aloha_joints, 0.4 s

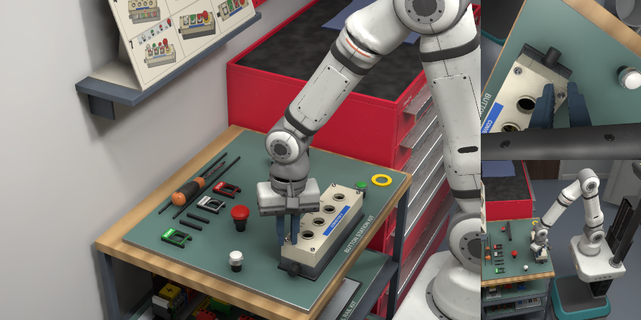R joints -4 14 135 -1 30 57, 416 26 890, 1 -1 -100, 79 61 1, 14. Torso joints 462. Base. Camera -116 1024 1799, 45 -71 -54, -85 -52 -3
[-0.076, 0.239, 2.364, -0.012, 0.525, 1.000, 0.13, 0.462, 0.000, 0.000, 0.000]

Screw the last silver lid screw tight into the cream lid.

[-0.077, 0.241, 2.362, -0.019, 0.531, 0.885, 0.00, 0.462, 0.000, 0.000, 0.000]
